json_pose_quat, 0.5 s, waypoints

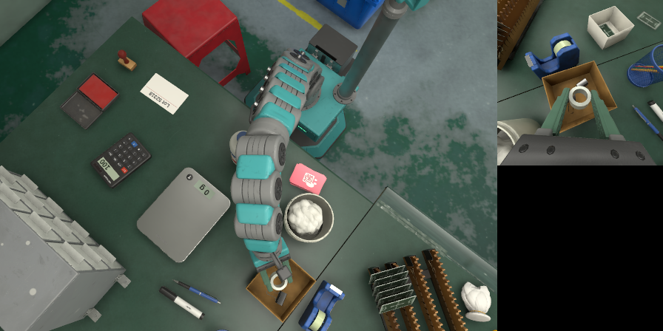R 654 355 92, 27 52 -81, 89 -46 0, 41. Camera 662 265 1060, -19 -15 -97, -64 77 0
{"arm": {"position": [0.654, 0.355, 0.092], "rotation": [0.161, -0.813, -0.493, -0.264], "gripper": 0.041}}

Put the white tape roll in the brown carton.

{"arm": {"position": [0.653, 0.372, 0.047], "rotation": [0.132, -0.847, -0.451, -0.248], "gripper": 0.031}}
